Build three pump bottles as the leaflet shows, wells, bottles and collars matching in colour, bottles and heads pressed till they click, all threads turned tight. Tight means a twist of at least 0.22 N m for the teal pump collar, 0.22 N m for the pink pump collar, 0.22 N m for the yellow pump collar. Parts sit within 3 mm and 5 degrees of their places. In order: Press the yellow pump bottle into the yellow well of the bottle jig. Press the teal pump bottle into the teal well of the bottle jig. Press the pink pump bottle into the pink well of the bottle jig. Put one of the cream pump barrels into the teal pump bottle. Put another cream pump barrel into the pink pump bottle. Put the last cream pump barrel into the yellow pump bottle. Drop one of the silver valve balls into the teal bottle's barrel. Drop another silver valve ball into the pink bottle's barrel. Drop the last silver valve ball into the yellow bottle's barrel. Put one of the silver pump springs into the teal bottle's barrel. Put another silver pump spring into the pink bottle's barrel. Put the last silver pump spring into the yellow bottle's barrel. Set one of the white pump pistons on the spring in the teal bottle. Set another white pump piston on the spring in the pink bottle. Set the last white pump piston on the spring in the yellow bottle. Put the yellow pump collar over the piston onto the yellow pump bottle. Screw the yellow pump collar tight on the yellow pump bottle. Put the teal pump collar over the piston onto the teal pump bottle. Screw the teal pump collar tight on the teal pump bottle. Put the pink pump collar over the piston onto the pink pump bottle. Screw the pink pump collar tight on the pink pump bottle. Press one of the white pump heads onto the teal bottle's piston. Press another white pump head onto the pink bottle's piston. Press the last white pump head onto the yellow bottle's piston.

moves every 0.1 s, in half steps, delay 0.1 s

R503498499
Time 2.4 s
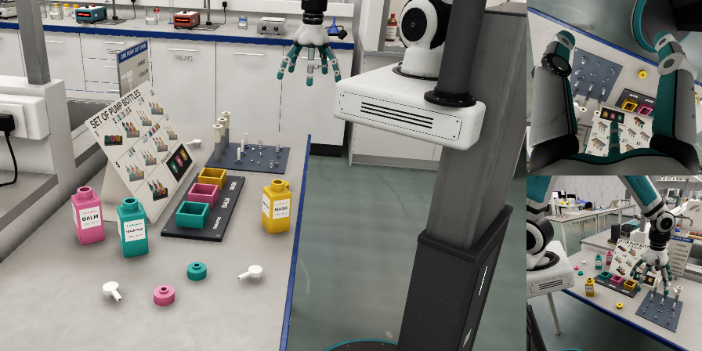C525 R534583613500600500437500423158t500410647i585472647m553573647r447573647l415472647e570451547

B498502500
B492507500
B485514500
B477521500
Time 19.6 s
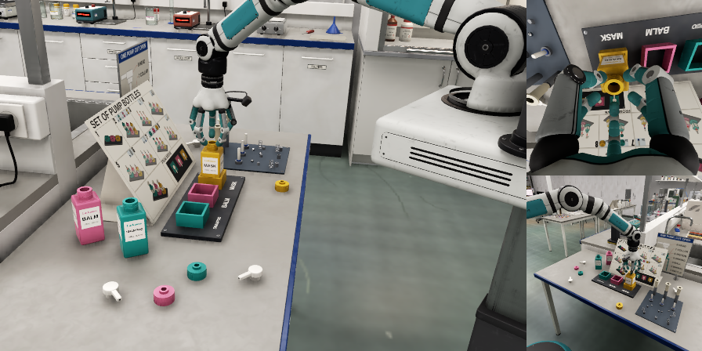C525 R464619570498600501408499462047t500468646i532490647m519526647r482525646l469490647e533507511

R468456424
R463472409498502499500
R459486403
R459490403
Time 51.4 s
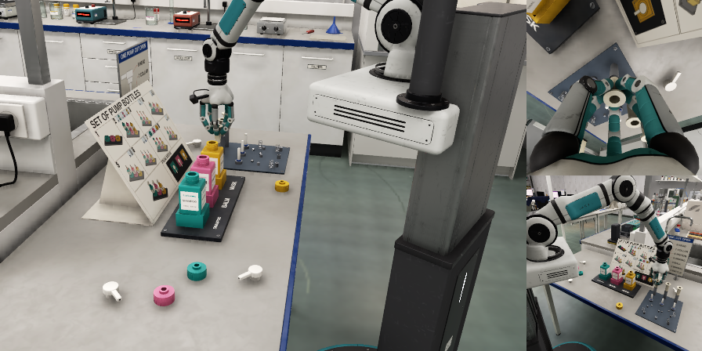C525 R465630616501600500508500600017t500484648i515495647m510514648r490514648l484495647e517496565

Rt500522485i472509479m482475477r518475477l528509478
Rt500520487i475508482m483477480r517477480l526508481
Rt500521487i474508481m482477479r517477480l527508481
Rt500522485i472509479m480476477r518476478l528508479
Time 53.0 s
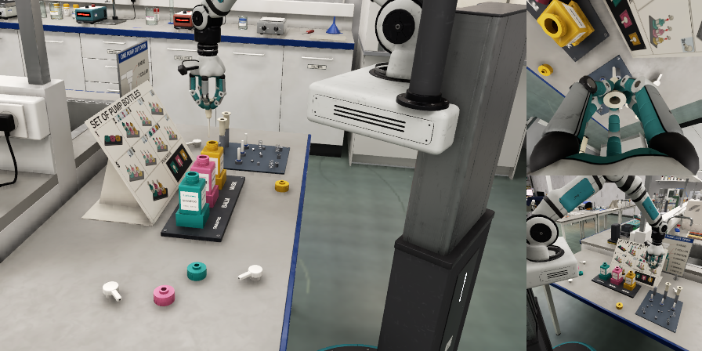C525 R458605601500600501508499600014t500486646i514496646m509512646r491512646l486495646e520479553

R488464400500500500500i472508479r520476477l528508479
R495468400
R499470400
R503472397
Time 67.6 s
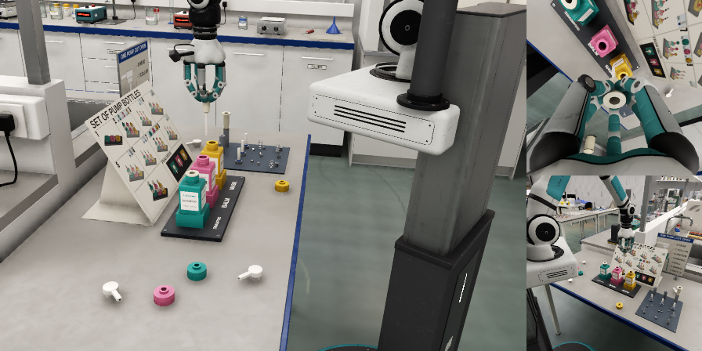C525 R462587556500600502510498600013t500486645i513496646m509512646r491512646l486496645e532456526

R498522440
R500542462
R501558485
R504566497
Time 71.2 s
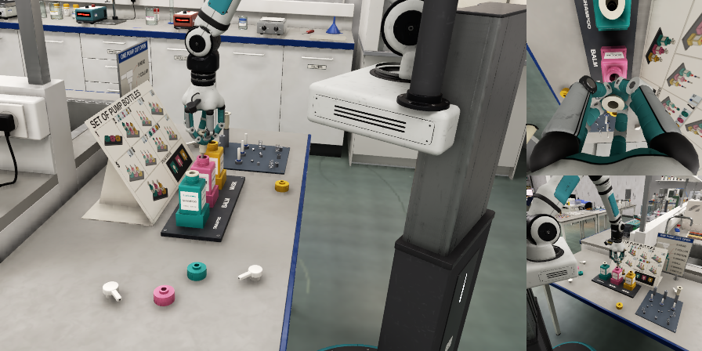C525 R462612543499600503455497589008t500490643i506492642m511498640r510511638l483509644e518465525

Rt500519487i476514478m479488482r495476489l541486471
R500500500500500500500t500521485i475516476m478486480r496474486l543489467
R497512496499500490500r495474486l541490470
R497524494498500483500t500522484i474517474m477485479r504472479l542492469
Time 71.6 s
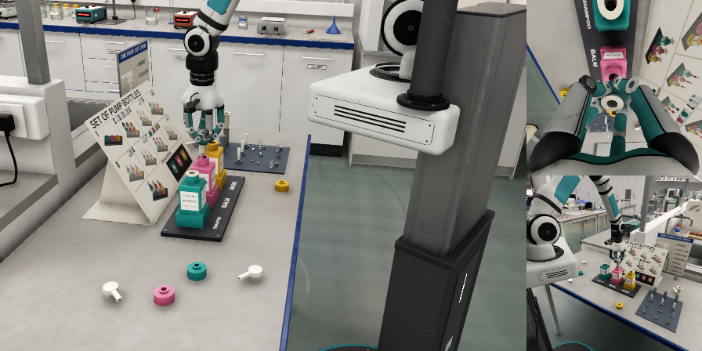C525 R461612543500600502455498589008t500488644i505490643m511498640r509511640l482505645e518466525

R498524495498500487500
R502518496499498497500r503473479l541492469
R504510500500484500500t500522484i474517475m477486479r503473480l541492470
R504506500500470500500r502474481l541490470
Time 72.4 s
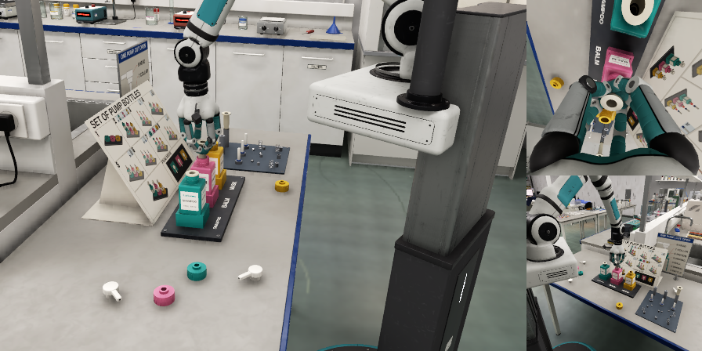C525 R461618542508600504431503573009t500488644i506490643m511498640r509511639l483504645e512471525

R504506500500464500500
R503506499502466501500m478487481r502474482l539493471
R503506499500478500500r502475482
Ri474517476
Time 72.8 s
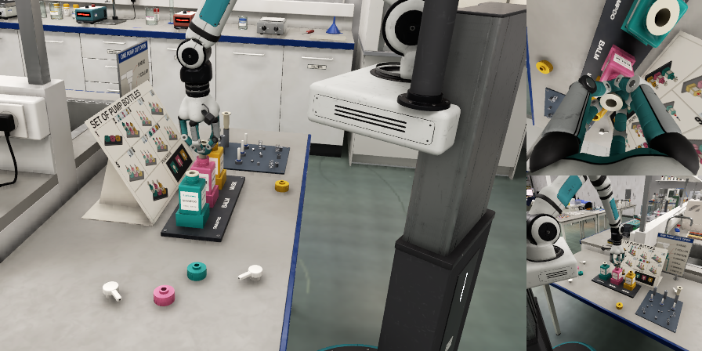C525 R461618542506600506415502553010t500487645i507489643m512497640r509510639l483502646e512471525

Rm477488481l539495471
Rl539495472
R501502498m477488481r501475483
R503486499m478488482
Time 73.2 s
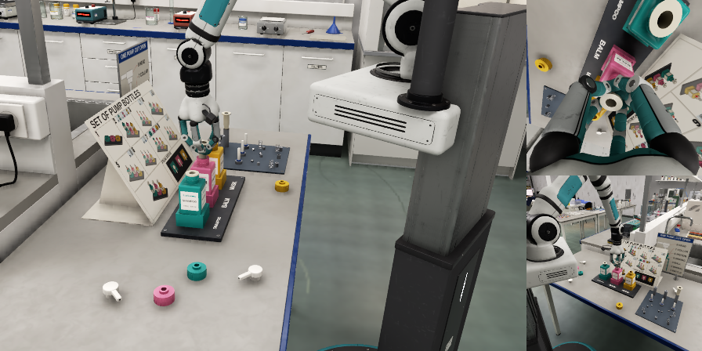C525 R461618542506600506415503552010t500487645i507489643m512497640r509510639l483502646e512471525

R503470499
R503468499
R504476500
R504488500
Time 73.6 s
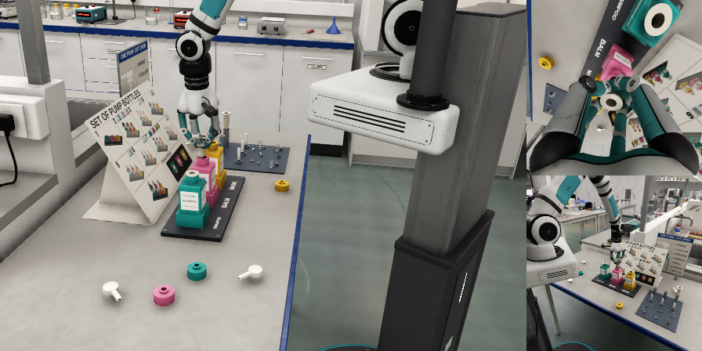C525 R461613542506600506414502552010t500487645i508489643m512497640r509510639l483502646e515468524

R502494501i474517476
hold
Rt500521485i475517477l538495472
R504500502
R501510503506500494500
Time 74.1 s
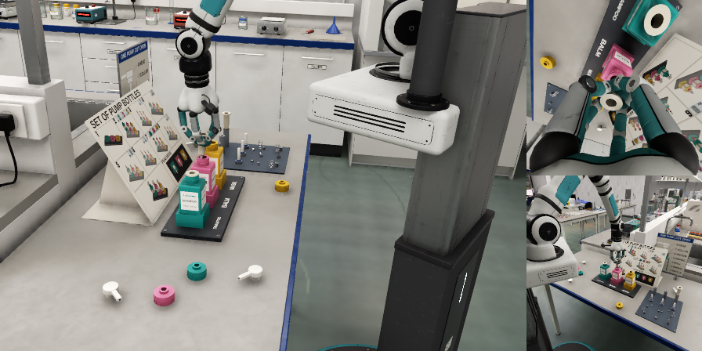C525 R461613542506600505415503552010t500487645i507488643m512497640r509510639l483502646e515467524

R500520504509500487500
R499522502506500489500i475518477
R502518501502498496500
R504512500500484500500
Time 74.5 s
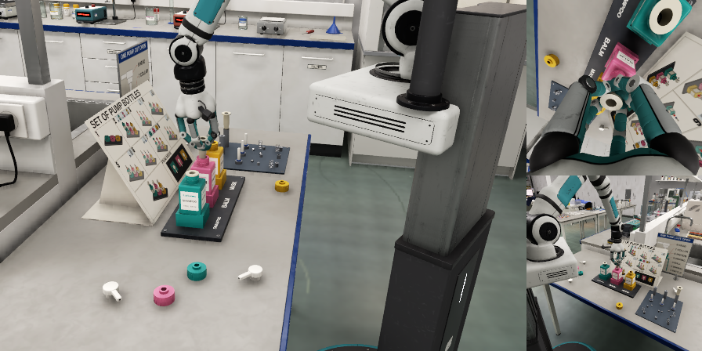C525 R461616543513599509415506552010t500487645i507488643m512497640r509510639l483502646e511471523

R504506500499470502500t500522484
R504504500500464500500
R504504500502464501500i474518476l539495472
R504504500500464500500
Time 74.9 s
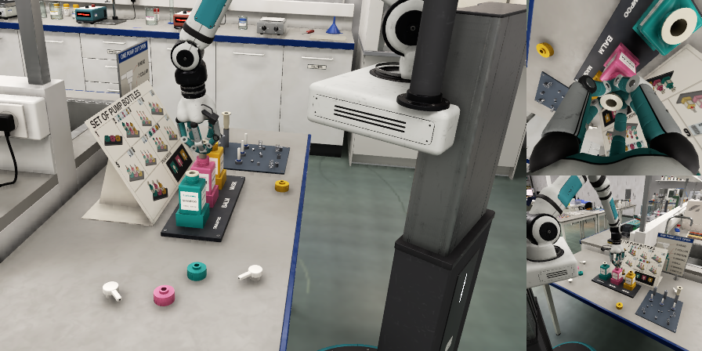C525 R461618543511599511408506539010t500487645i507488643m512497640r509510639l483502646e510472523

R504506500500464500500m477488481r502475482l539495471
R504506500500462500500
R504508502500464500500
R502508501499480502500
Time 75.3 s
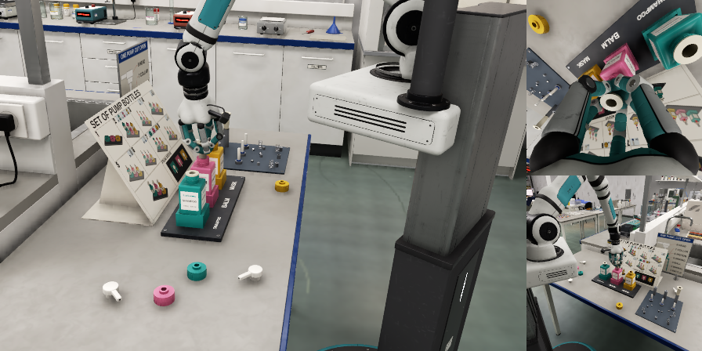C525 R461618543508599514401506512010t500487645i507488643m512497640r509510639l483502646e511471522

Rt500523483i472518475
R502506501500498500500i472518473m476487479r502474481l539497470
Rt500524482
Ri471519473
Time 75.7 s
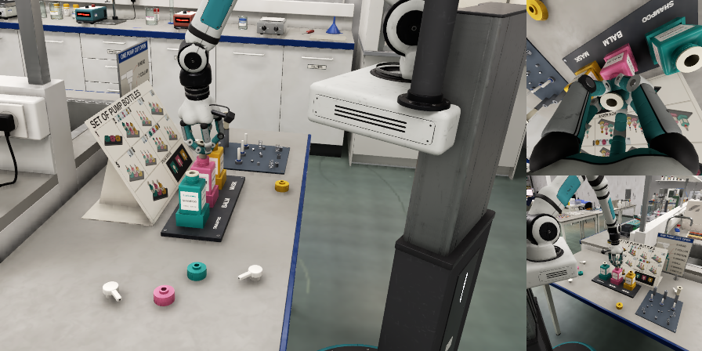C525 R461618543506599516400506499011t500486645i508488644m513497640r510510639l484501645e512471522

R502504501t500525482m475487479l540497469
R502488501m475486478r502474480
R502472501
R504468500
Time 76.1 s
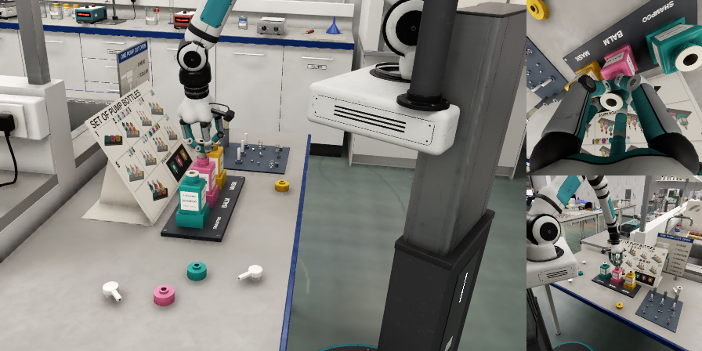C525 R461617543506599516400506499011t500486645i508488643m513497640r510510639l484501645e512470521

R504474500m475487479
Rr502474481
hold
hold
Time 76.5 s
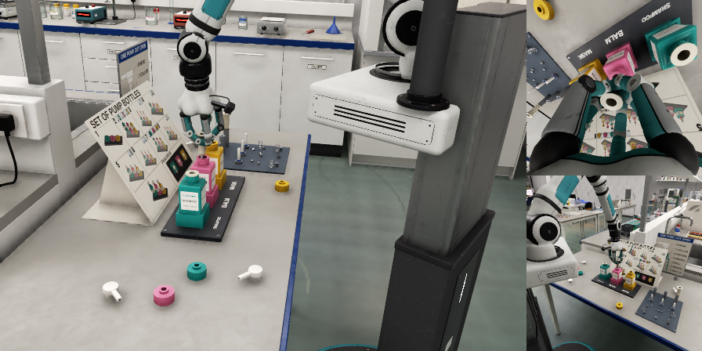C525 R461613543506599515400506499011t500486645i508488643m513497640r510510639l484501645e515467521

R502510501499500497500t500524482l539497469
R502520501498500495500
R502522501
R503518499501502498500
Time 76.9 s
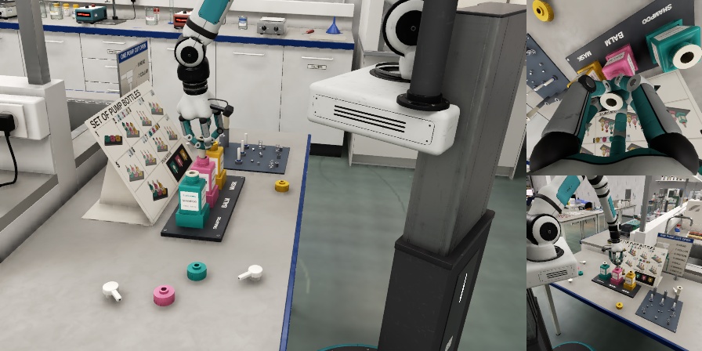C525 R461615543508599515400508499011t500486645i508488643m513497640r510510639l484501645e513469522

R503510499500516500500t500525482l540497469
R503506499500530500500
R502502501500534500500
R502504501500536500500
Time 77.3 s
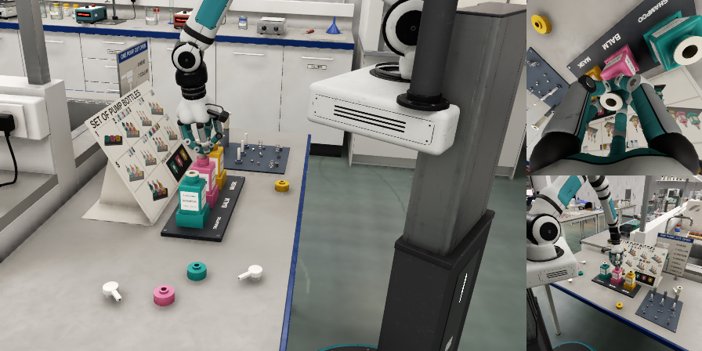C525 R461618543511598514401509514011t500486645i508488643m513497640r510510638l484501645e511472522

R501504503500538500500
R501504503500536500500
R502506501500536500500
R502506501500534500500t500524482
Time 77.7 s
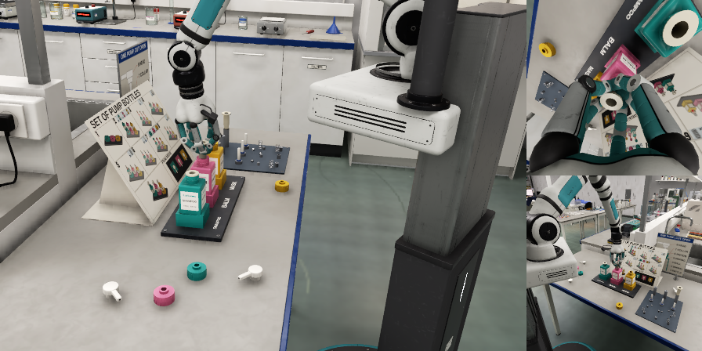C525 R461618543514598510408509537011t500486645i508488643m513496640r510510638l484501645e509473523

R502500501500522500500
hold
hold
R504504502
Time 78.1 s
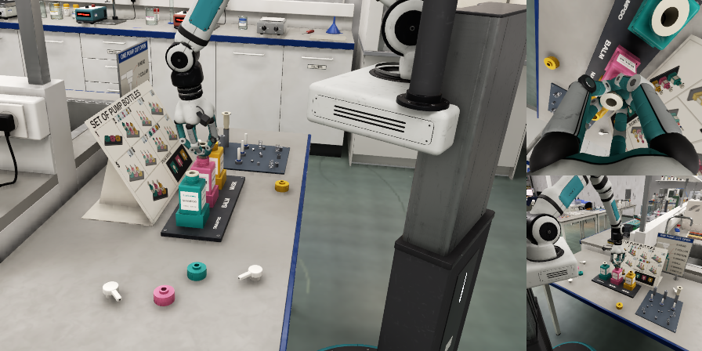C525 R461619543516598508415510552011t500486645i508488643m513496640r510510638l484501645e509474524

R504510502t500519487i477515481m483487484r504481485l532501477
Rt500507496i491506495m493496496r501493496l512500494
R503500499t500499500i499500500m500501500r499500500l500499500
Ri500501500r499500500l499499500
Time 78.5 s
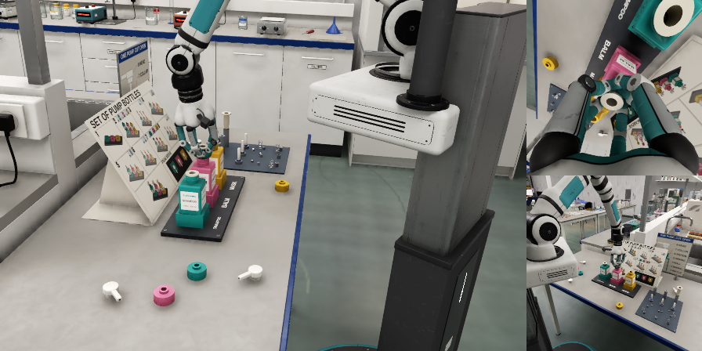C525 R461621543516598508415510552014t500485646i510487644m514497640r511511639l484502645e508475524

Ri499501499r499499500l499499500
Rt500500499i499501498m499500499r499499499
Rt500498499i501501498m500502499r498501499l499499499
Rt500494500i506502500m503509502r491507502l495496499
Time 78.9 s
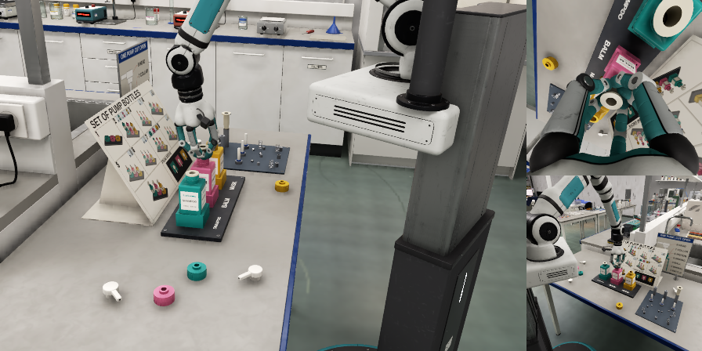C525 R461621543516598508415510552017t500483646i512486645m516498641r509513640l481500646e508475524

Rt500490500i511503501m505515504r484509505l490493499
Rt500489501i513502502m503520505r481511506l490492500
Rt500493501i510502502m501516504r484507505l494494501
Ri507502501m499511502r488503502
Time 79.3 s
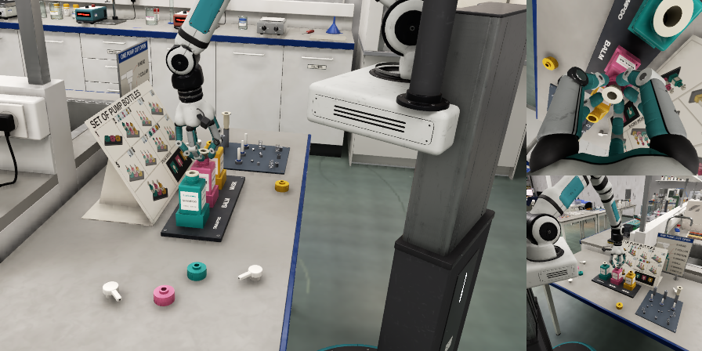C525 R461621543516598508415510552031t500473646i522489645m519512644r495521644l473494645e508475524

Rt500499500m499506501r493501501l500499501
hold
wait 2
R502496501
hold
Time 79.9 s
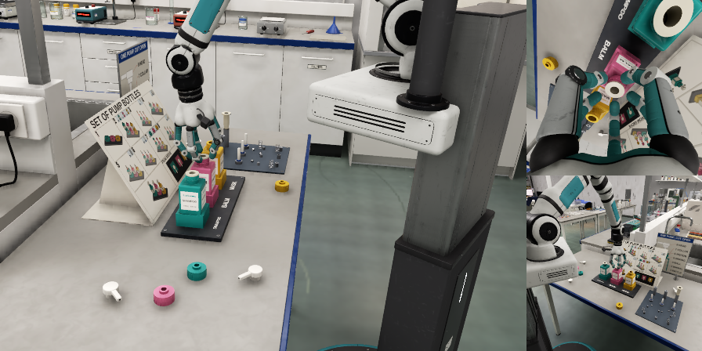C525 R461621543516598508415510552043t500470646i528490646m517523646r483524646l471491647e508475524

hold
Rm500501500
R503494499
R499470497
R496448503499500502500
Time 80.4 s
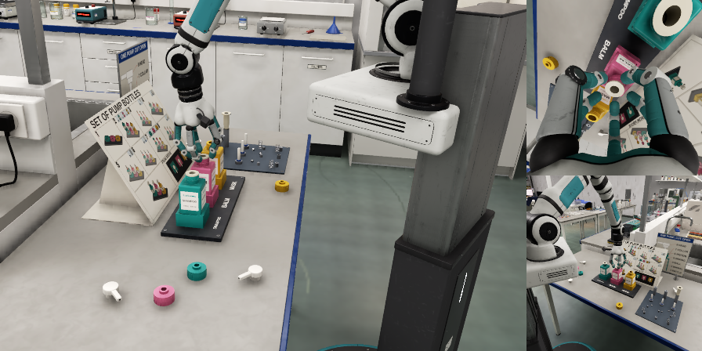C525 R461620543516598508415510552043t500470646i528490646m517524646r483524646l471491647e508475524

R499442536498500504500
R503448570498500504500
R506464594498500504500
R511482606498500504500
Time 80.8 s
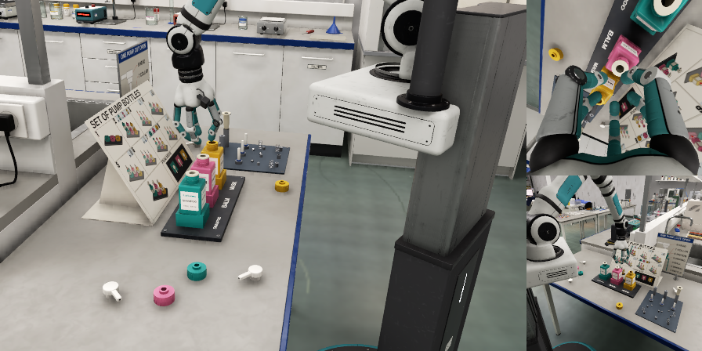C525 R460609550514599507415508552043t500470646i528490646m517524646r483524646l471491647e514469527

R512494609498500504500
R513498607498500504500
R515500608500500504500
R517504607500500504500
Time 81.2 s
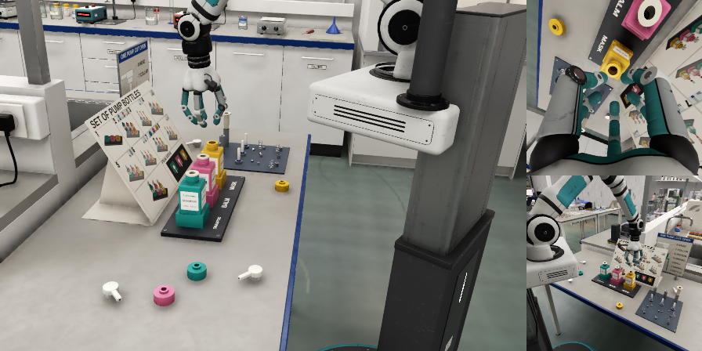C525 R462607574511599505415507552043t500470646i528490646m517524646r483524646l471491647e517471538

R516504609499500506500
R515504608
R515504608500500504500
R515504608500500504500
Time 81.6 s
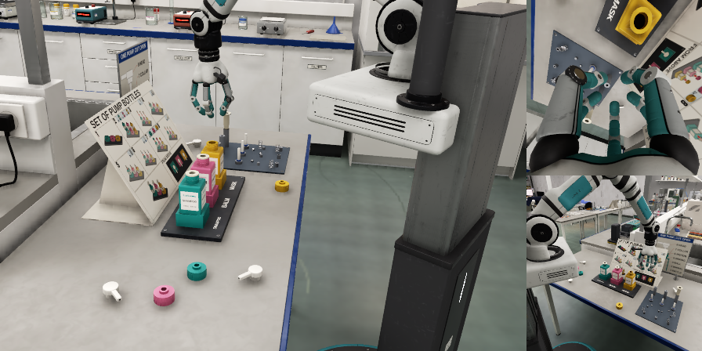C525 R464608598508600503415505552043t500470646i528490646m517524646r483524646l471491647e519477551

R515504608500500504500
R516504606497500505500
R516508606
R515514608500500504500
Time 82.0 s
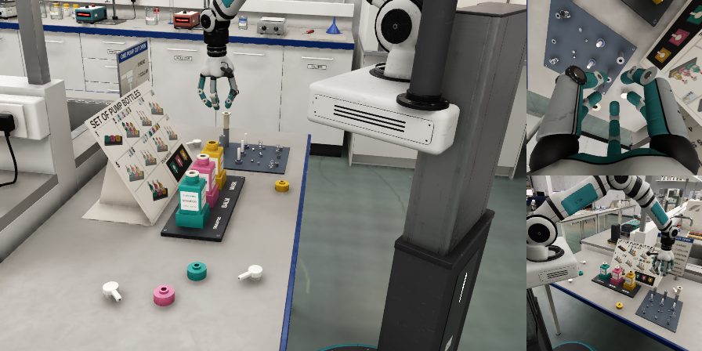C525 R466610619505600502414503552043t500470646i528490646m517524646r483524646l471491647e521486563

R513522602499500506500
R513532593
R510540567500500504500
R506542540
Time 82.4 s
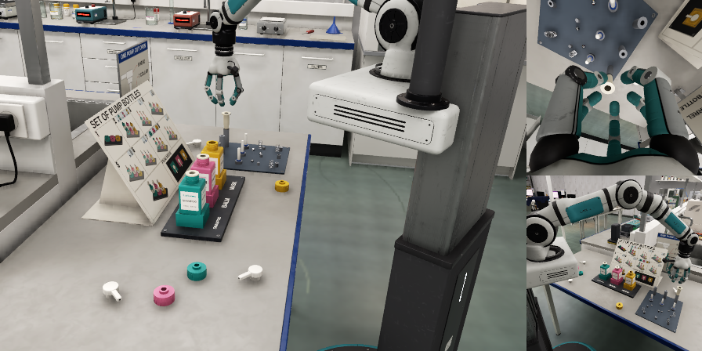C525 R469615645502600499414502552044t500470646i528490646m517524646r483524646l471491647e523504575

R503524515
R502506501
R501498498
hold
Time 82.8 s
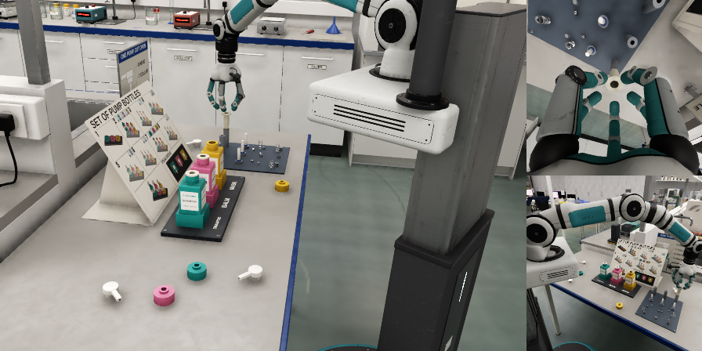C525 R469621651500600499414501552044t500470646i528490646m517524646r483524646l471491647e523512578

R501502498
R501518498502502501500
R501534498
R501540498502500501500
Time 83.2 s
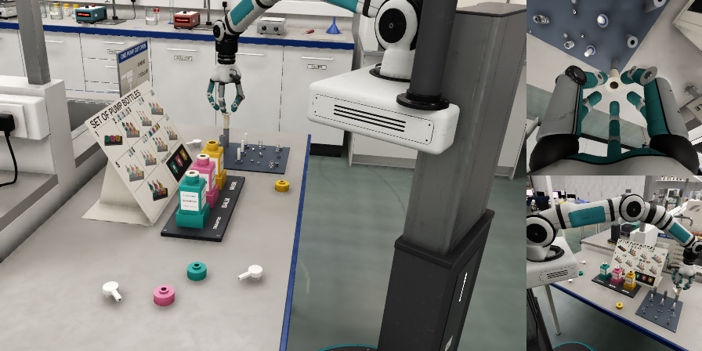C525 R469623651500600500415500552044t500470646i528490646m517524646r483524646l471491647e523513578

R501536498
R501520498
hold
hold
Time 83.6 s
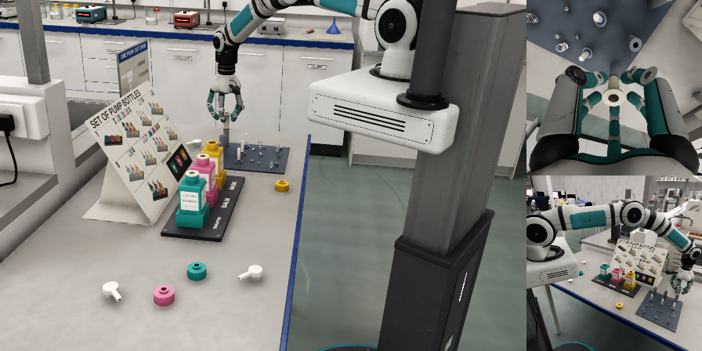C525 R469631651500600500415500552044t500470646i528490646m517524646r483524646l471491647e523518579

R504498497t500501500i499501500m500499500r500499500l502500500
Rt500505500i496502500m498497500r502497500l505501500
Rt500508500i493503500m496494500r504494500l508502500
Rt500510500i490503500m494492500r506492500l510503500
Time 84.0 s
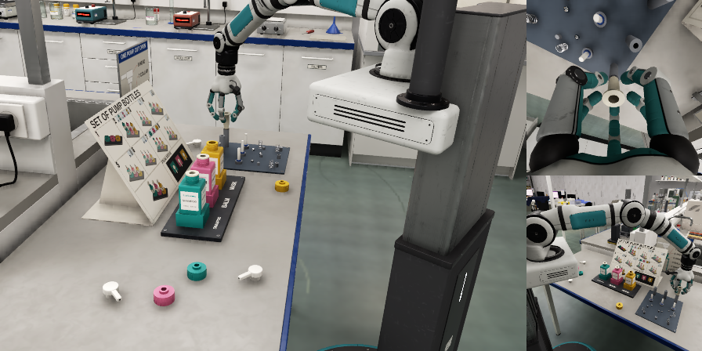C525 R469631651500600501415500552043t500471646i528491646m517524646r483524646l472491647e523518579

Rt500511500i489503500m493491500r506491500l511504500
Ri489503500m493491500r506491500l505502500
Rt500505500i495502500m497496500r503496500l506502499
Rt500501499i499500499m499499499r500499499l503501499
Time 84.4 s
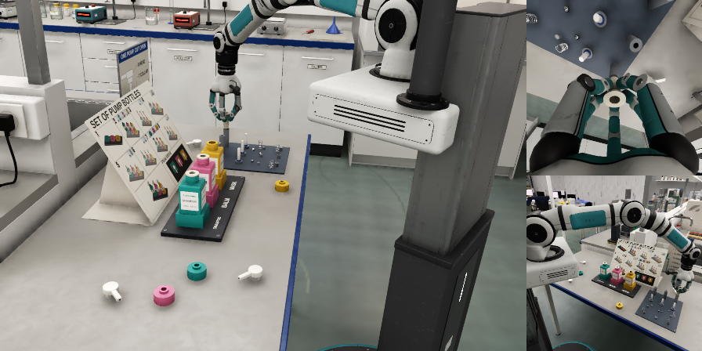C525 R469631651500600501415500552021t500483647i518494647m511515647r489515647l483494647e523518579

Rt500513492i484505489m490486489r510486489l518506489
Rt500522485i471510477m482475478r518475478l529510478
Rt500526482i466511472m479471472r521471472l534511472
Rt500527480i464512468m478469468r523470468l535512468
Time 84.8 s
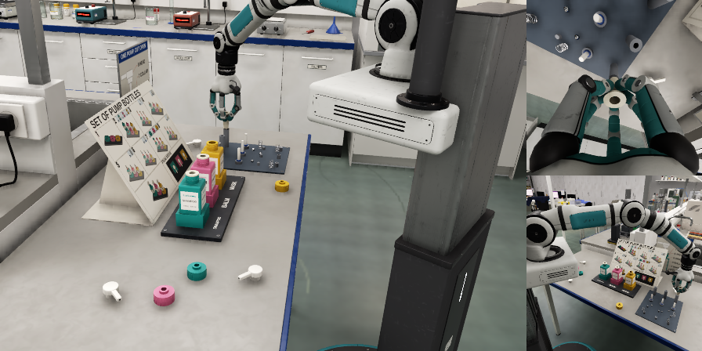C525 R469631651500600501415500552015t500486646i514495646m509513646r490513646l486495646e523518579

Rt500527479i463512467m477468466r524470467l536512467
Rt500527480
Ri464513468l535512468
hold
Ri465514467m477467465r525470467
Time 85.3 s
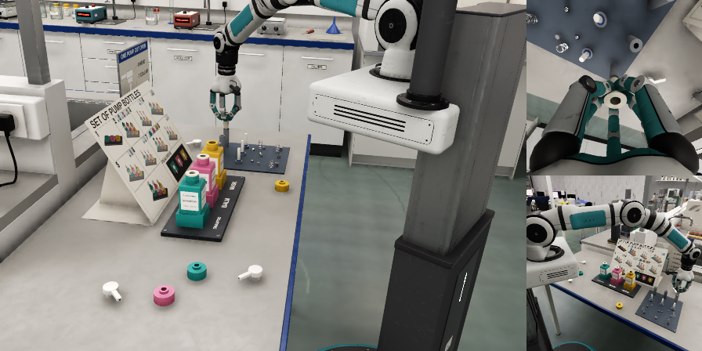C525 R469631651500600501415500552013t500487645i513494645m509513646r490512645l487496645e523518579

hold
R501496498
hold
Ri465515468
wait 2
R501466498
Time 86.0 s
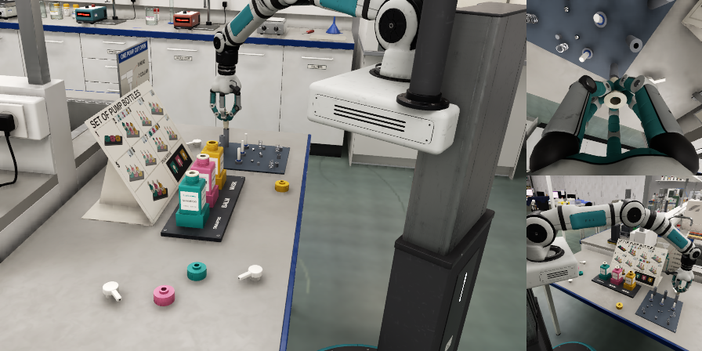C525 R469631651500600501415500552013t500487645i513494645m509513646r490512645l487496645e523518579

R501436498
R502418496i465516468m476467465r525470467
R502414492
R500414470
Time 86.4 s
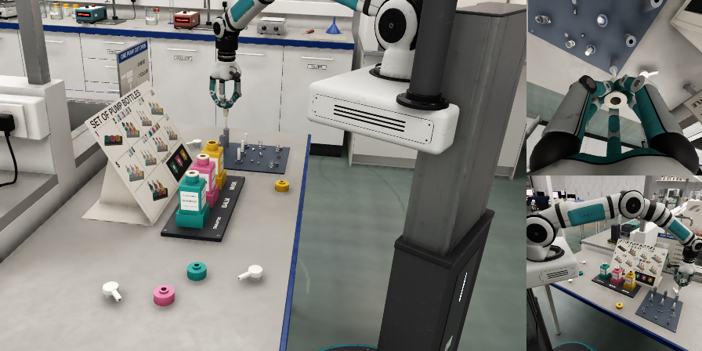C525 R469617650499600501415499552013t500487645i513495645m509513646r490512645l487496645e524509577

R501420444
R498432419499500502500t500526481m476468466l535511470
R497448405
R496458398
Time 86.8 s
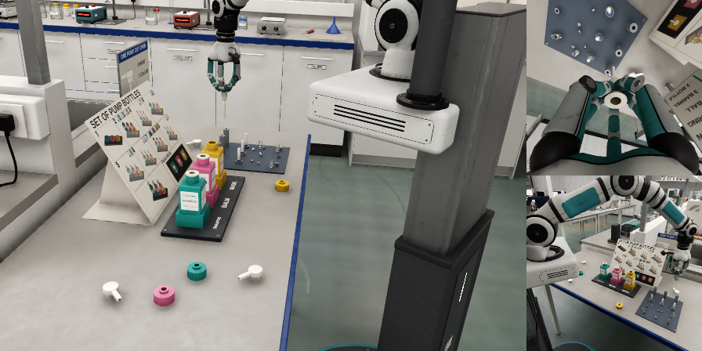C525 R469602639499600501415498552013t500487645i513495645m509513646r490512645l487496645e526490569

R495464395
R496468393
R498470394499500502500t500525481i466516468m477467465r526471467l534511470
R498472394
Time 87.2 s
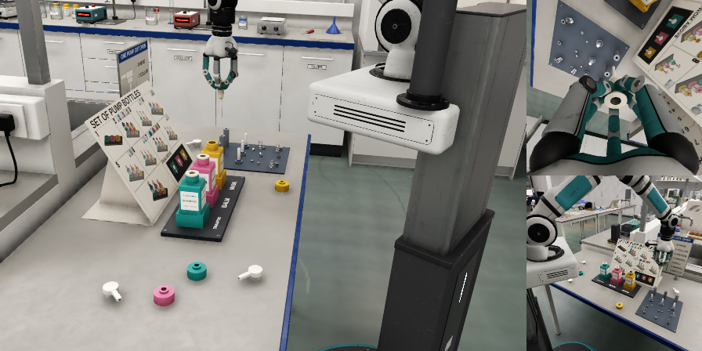C525 R467593613498600501415498552013t500487645i513495645m509513646r490512645l487496645e528473556

R496474393
R495476400
R497480410i465517467m476467464r526470466
R498488419499500502500
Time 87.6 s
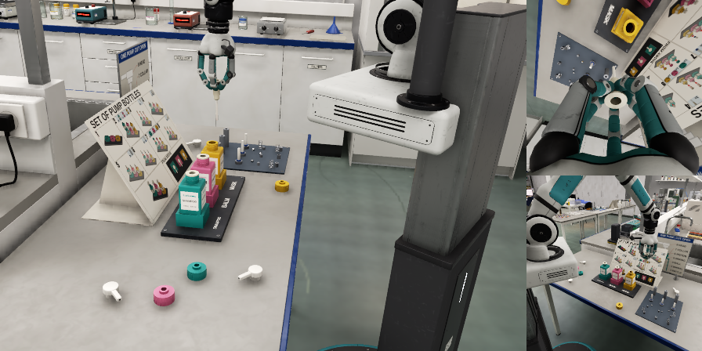C525 R466588590498600502415497552013t500487645i513495645m509513646r491512645l487496645e531462543

R499496427
R499506434
R498518440
R499540459
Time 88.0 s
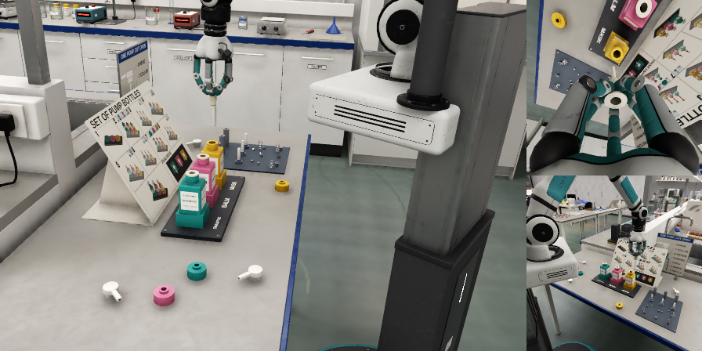C525 R465589574497600502415497552013t500488645i513495645m509513646r491512645l487496645e533458534

R501558482
R502568496
R502568501
R504562500
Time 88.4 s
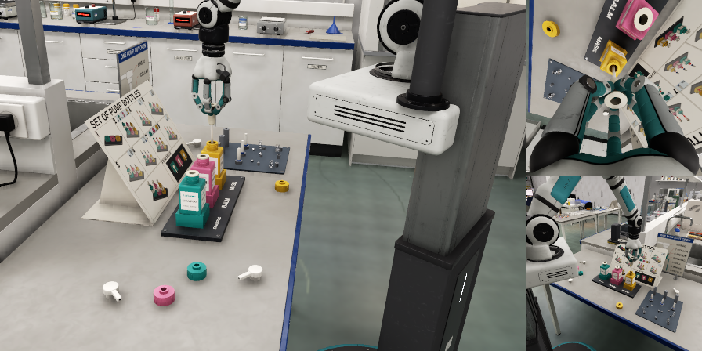C525 R465600570497600501415497552013t500488645i513495645m509513646r491512645l487496645e527462536

R504552500t500525482i465518466m476466463r527470465l534510471
R504530500
hold
hold
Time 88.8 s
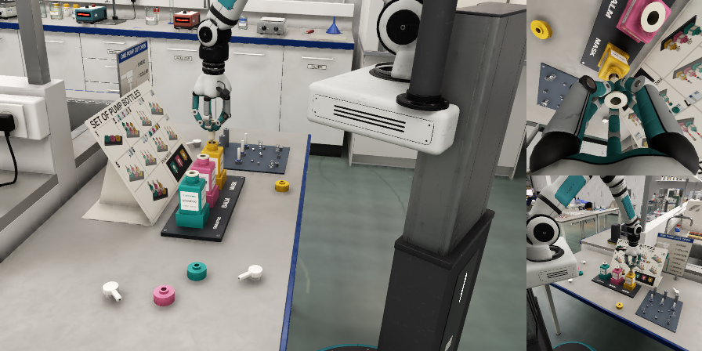C525 R465612570497600501415497552013t500488645i513495645m509513646r491512645l488496645e521468539

Rt500524482i465517467r527471466
hold
Rt500524483i465518467r527471465l533510472
hold
R504498502
hold
